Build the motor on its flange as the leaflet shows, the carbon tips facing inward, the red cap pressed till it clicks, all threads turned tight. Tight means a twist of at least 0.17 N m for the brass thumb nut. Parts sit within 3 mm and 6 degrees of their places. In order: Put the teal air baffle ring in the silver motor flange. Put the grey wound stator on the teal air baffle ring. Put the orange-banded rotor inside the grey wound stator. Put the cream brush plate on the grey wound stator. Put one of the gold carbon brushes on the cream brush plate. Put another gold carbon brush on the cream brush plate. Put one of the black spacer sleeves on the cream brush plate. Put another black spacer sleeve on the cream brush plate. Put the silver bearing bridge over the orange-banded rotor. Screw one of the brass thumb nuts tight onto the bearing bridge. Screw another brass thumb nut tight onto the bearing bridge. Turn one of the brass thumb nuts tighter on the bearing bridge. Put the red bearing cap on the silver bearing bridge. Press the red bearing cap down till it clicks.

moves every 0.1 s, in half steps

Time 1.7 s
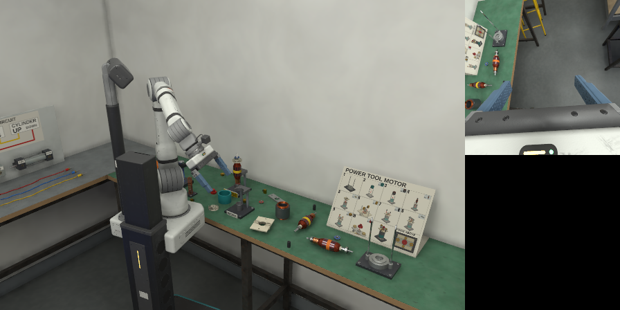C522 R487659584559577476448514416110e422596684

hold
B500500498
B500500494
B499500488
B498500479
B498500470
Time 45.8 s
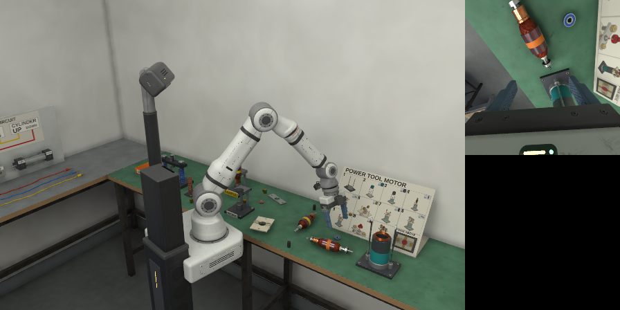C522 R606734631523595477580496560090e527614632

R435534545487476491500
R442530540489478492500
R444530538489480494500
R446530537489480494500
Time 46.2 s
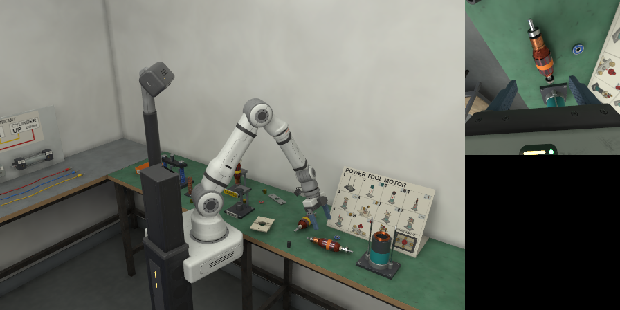C522 R593741639533591473569497573090e523612639

R446530537489480494500
R444532538491480496500
R444532540493482497500
R462522527496488497500
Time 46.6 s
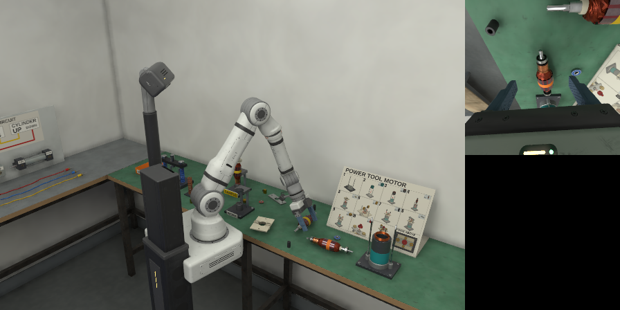C522 R583746647540587472559500581090e522613646

hold
hold
hold
R500500500
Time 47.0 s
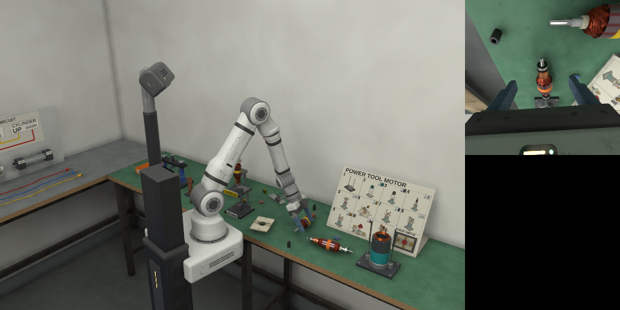C522 R580748649542587472556500583090e521613647

hold
R507510495500500500460
R521528486500500500460
R532546480500500500460
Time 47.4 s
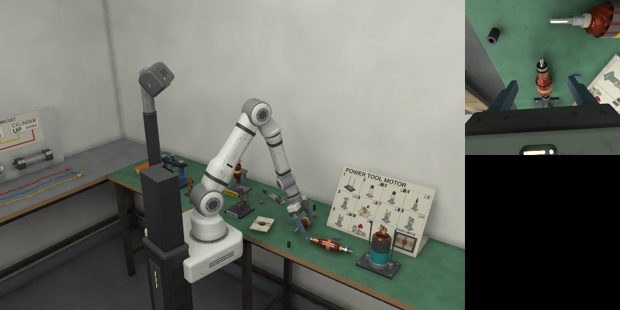C522 R582751648542587472555500583082e524615648

R533552478500500500465
R528552481
R526548482500498500500
R521542486
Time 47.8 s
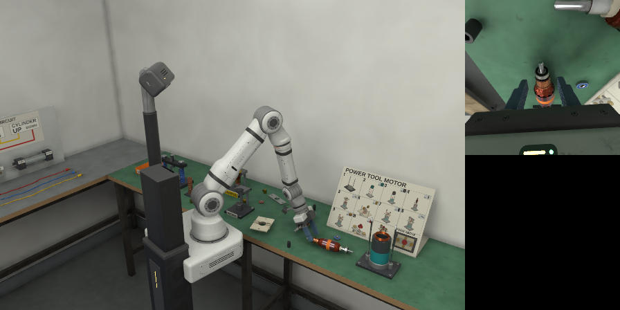C522 R589762644542587473555500583047e535623648

R516532489
R507518493
R502508498
R500500500
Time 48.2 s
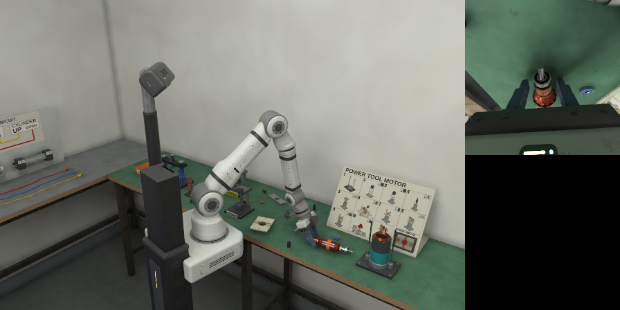C522 R591767642542587473555500584047e539627648

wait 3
R500500500
R502500500
hold
hold
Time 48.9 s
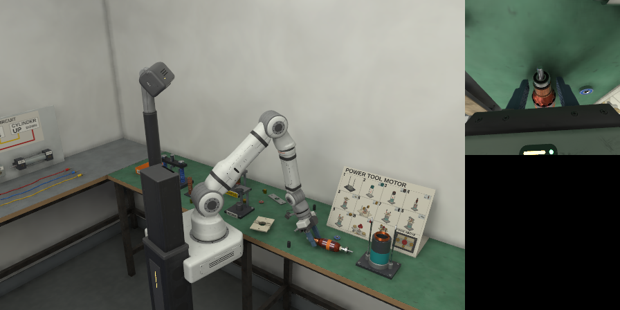C522 R591767642542587473555500584047e540627648

hold
R500500500500500500460
R500500500500500500460
R500500500500500500460
R500500500500500500460
R500500500500500500464
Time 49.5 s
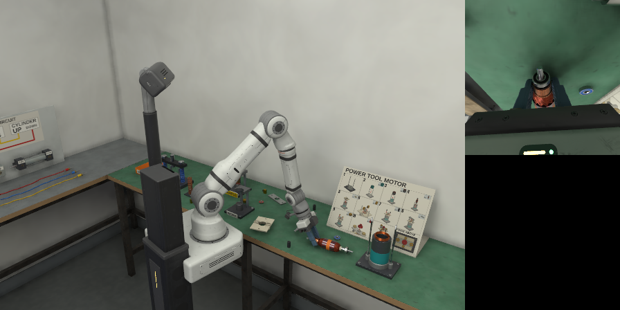C522 R591767642542587473555500584031e540627648

hold
hold
hold
R502486498
R504462499
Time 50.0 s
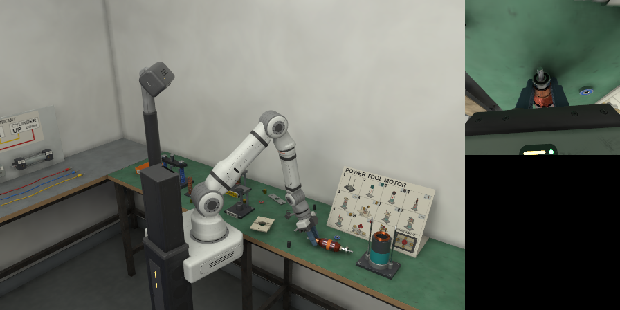C522 R591766642541587473555500584027e539627648

R509430496
R514404490
R523394486
R530392481
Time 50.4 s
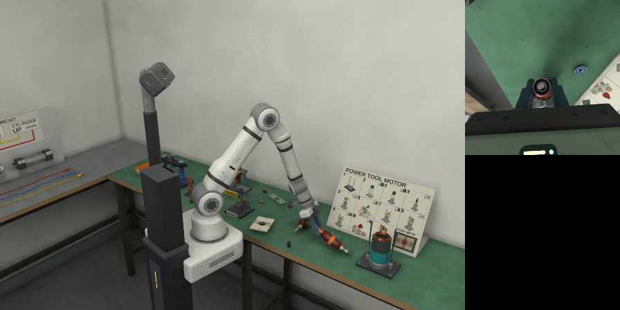C522 R594750640541587473555500583027e529616642

R539394479
R546396472499500496500
R551394469
R553396467
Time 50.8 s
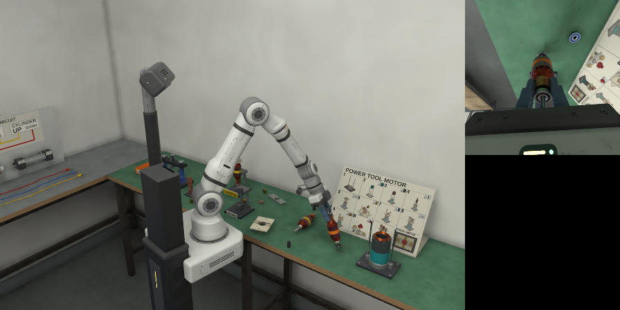C522 R602730635540587473556500583027e519609635

R544394472498498498500
R526392482500496502500
R514388490501492506500
R512386492502490509500
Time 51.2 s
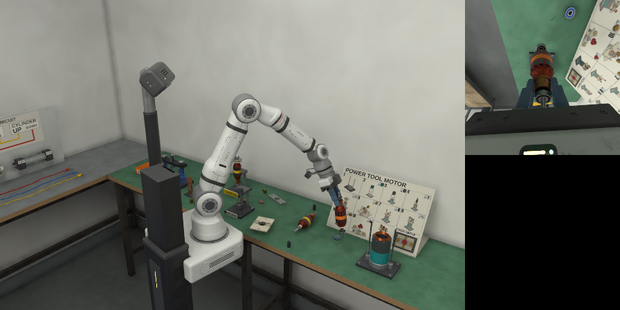C522 R609708631538589475553501585027e511604630

R517388487502490511500
R521390484504492513500
R528392479506492513500
R538396471506492511500
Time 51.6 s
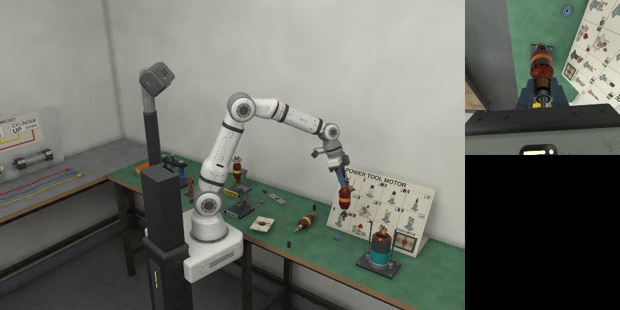C522 R613686628529594481547503588027e508603627

R550408463506492511500
R562420455506494511500
R571440448506496511500
R579460440506498511500
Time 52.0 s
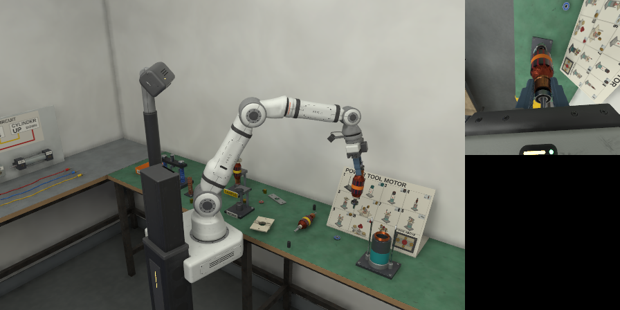C522 R624670619520597488543503590027e520608623

R583482436506498509500
R587500437507498507500
R576514445507500505500
R557522458
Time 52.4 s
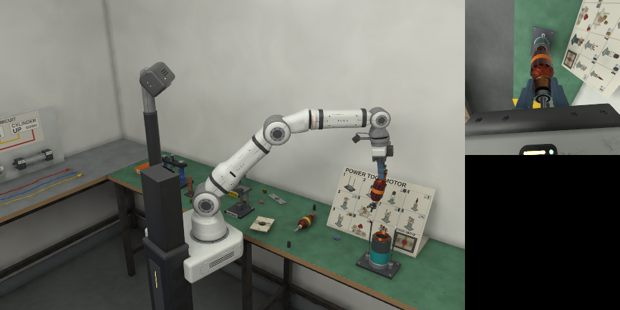C522 R642671607512599493542501591027e542625617

R533518474
hold
R500492498500502500500
hold
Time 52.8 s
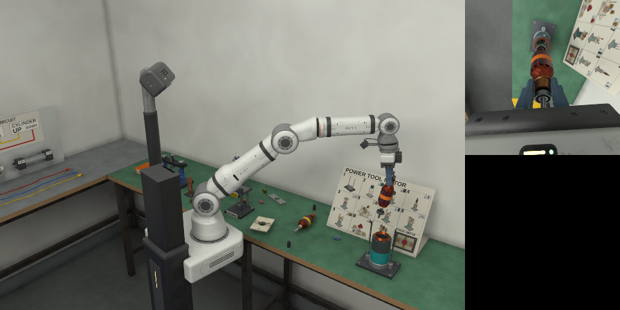C522 R646674603512599494542500591027e547631615

R498494502500500500500
R496494501497500495500
R493494503494500489500
R493496503493500482500
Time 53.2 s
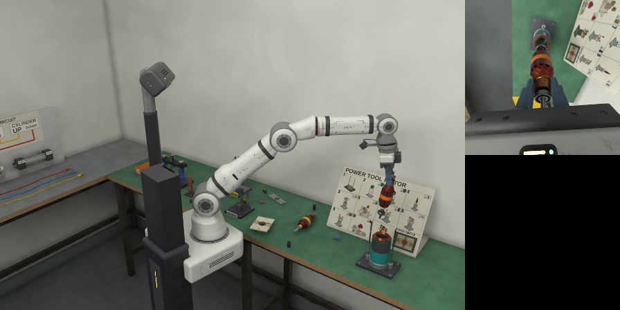C522 R646675604516598492543501591027e545628616

R491498502492500480500
R494518501493500484500
R495552503
R498582502
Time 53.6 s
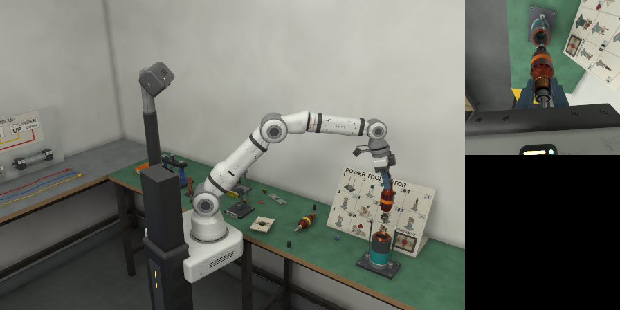C522 R646681604527596487543500590027e537621617

R500592500
R498588500
R496584499
R498572500
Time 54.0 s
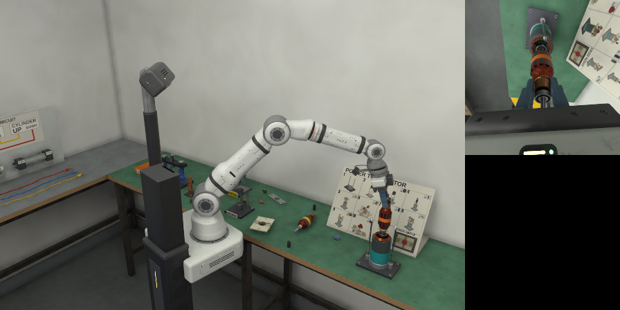C522 R646701604526596487543500590027e540623617

R498554502
R496530501
R496508501
hold
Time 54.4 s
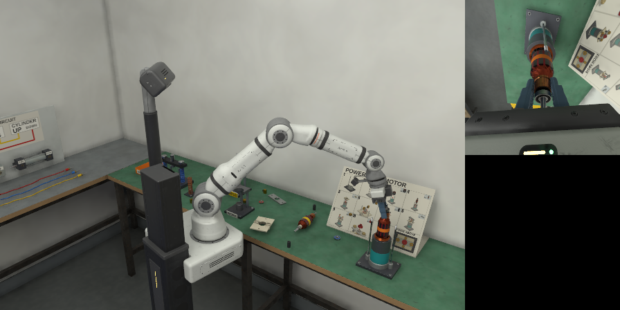C522 R646710604526596487543500590027e542625617

hold
R498492500
hold
hold
R496492499
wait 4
R496494499
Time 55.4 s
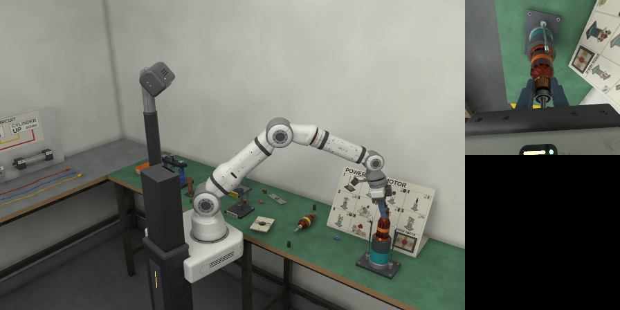C522 R646710604526596487543500590027e542625617

R496498499
R496502499
R498504502
R498504502
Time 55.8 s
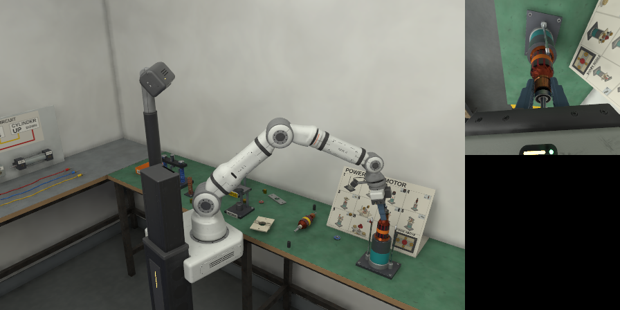C522 R646712604526596487543500590027e542626617

R498504502
R498504500
R498504500
R498504500
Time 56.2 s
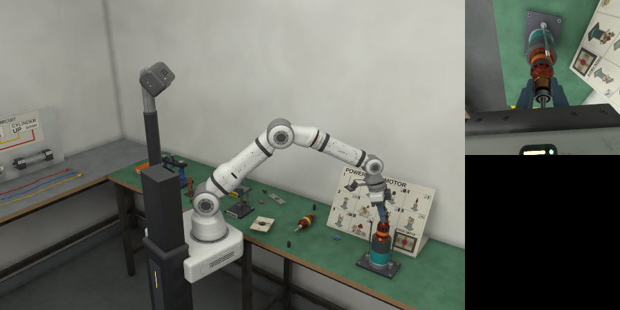C522 R646715604526596487543500590027e543626617

R498504500
R498504500
R498502502
R496502501
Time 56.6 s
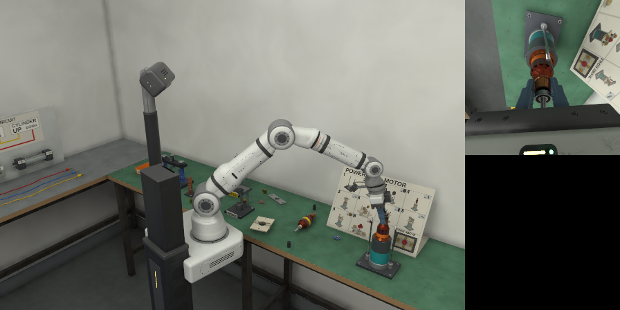C522 R646717604526596487543500590027e544627617

R496502501
R498504500
R498504500
R498504500
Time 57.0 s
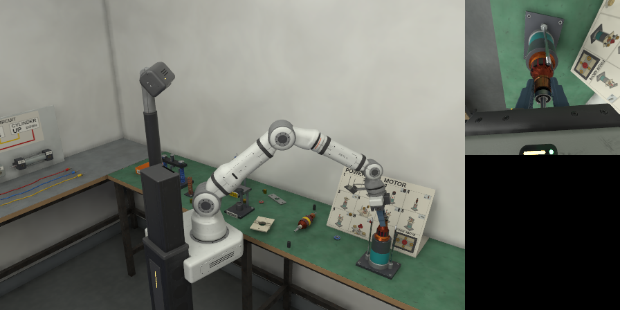C522 R646719604526596487543500590027e544628617

R498502500
R498502500
R498504500
R498504502
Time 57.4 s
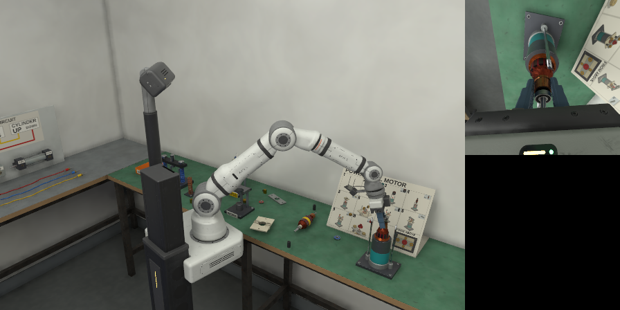C522 R646722604526596487543500590027e545628617

R498504502
R498504502
R496504499
R496504499
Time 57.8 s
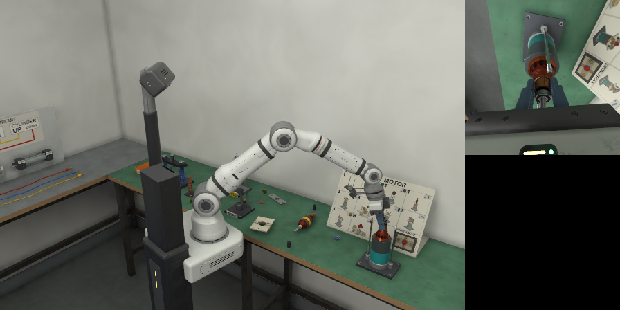C522 R646724604526596487543500590027e546629617

R498504500
R498504500
R498502500
R498502502
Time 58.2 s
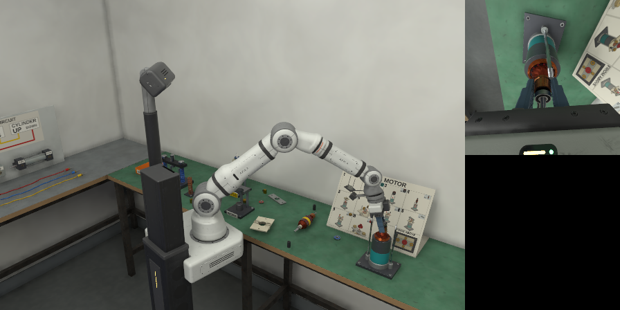C522 R646726604526596487543500590027e547630617

R498504502
R498504502
R498504500
R498502500
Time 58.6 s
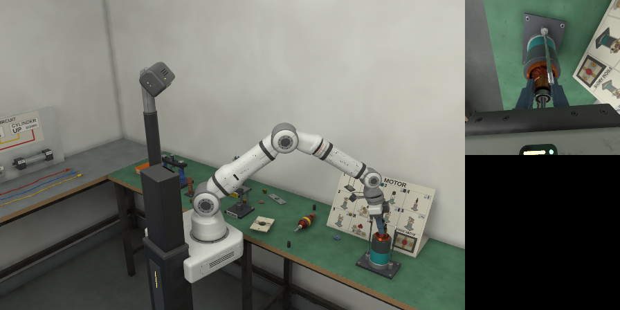C522 R646728604526596487543500590027e547631617

R498502500
R498504500
R500494500
hold
R498494500
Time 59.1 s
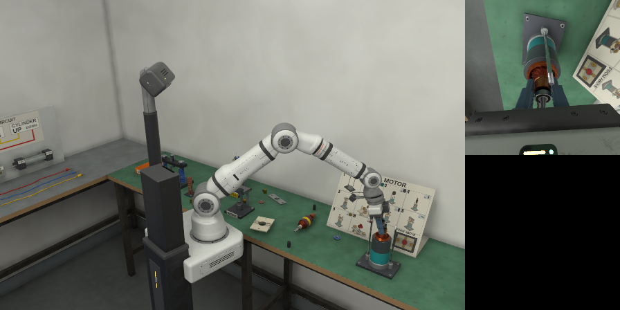C522 R646728604526596487543500590027e547631617

hold
hold
hold
R498494500500500500540
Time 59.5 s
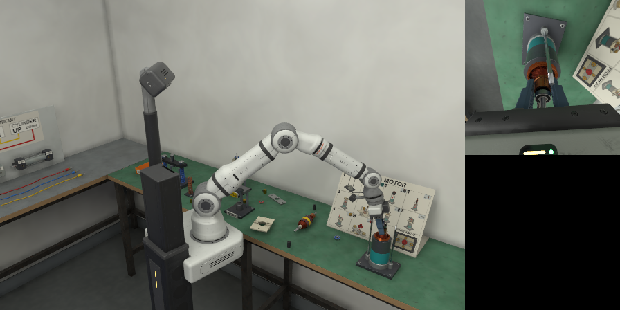C522 R646728604526596487543500590027e547631617

R498500500500500500540
R498502500500500500540
R500504500500500500540
R500502500500500500540
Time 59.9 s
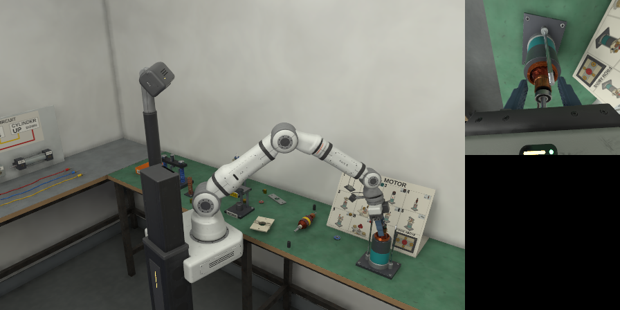C522 R646728604527596487543500590056e547631617

R498500500500500500540
R498500500500500500539
hold
hold
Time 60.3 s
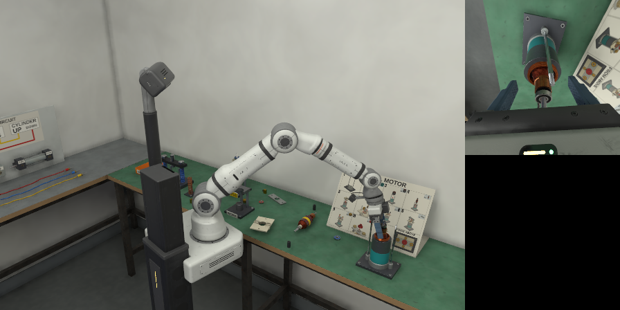C522 R646728604527596487543500590092e547631617

hold
hold
R500488500
R500470500
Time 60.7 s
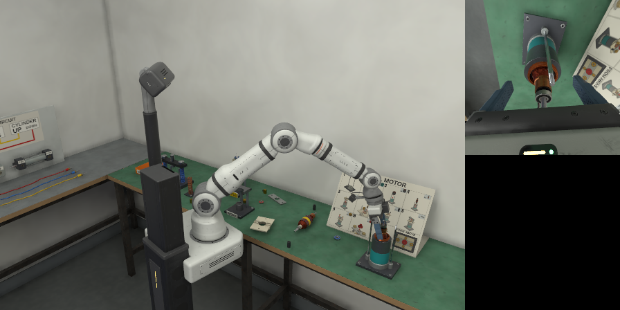C522 R645728604527596487543500590104e547630617

R495452503
R486440510
R462454527500494502500
R436484547499486504500
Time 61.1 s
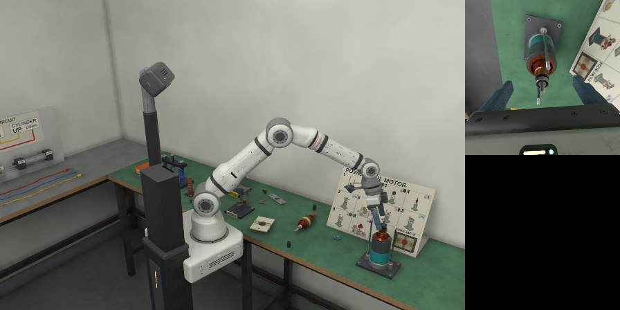C522 R644718605527596487542500591104e541624618

R415510559499480506500
R411520562499478506500
R411522562499476508500
R411524561498474510500
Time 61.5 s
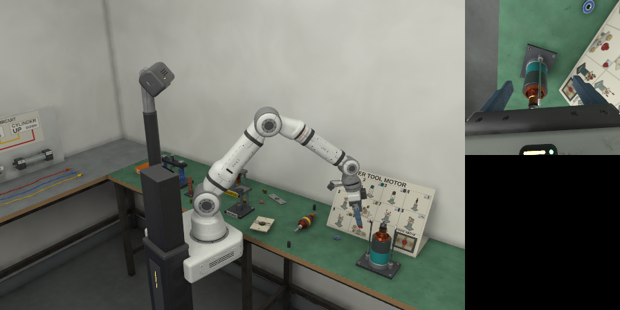C522 R624721619524597491526503596104e531615623

R413526561498472510500
R413528561500470508500
R413528561500470508500
R411528561498468510500
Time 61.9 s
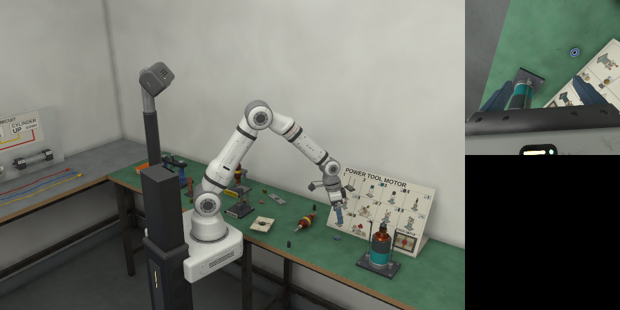C522 R608726630521598494508504600104e523610627

R411528561498466510500
R411528561498466510500
R414530559500466510500
R415530559500464510500
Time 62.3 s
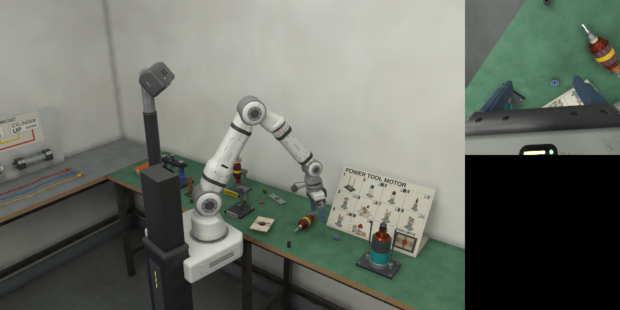C522 R590732643515599497483506598104e517607632

R417530560499464508500
R418528558499464508500
R418526556499464508500
R421526552500462508500
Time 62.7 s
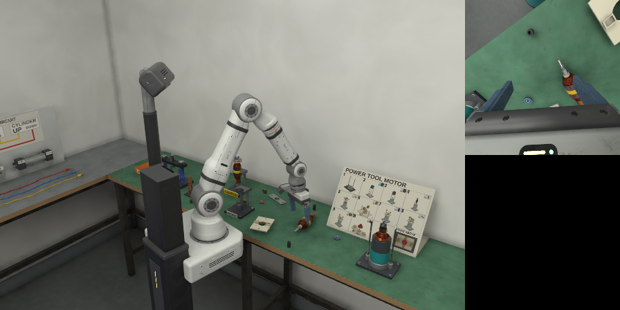C522 R572738655510599499458505591104e512606637

R423528551500462508500
R425528551499464508500
R425526551499464506500
R428524549499464506500
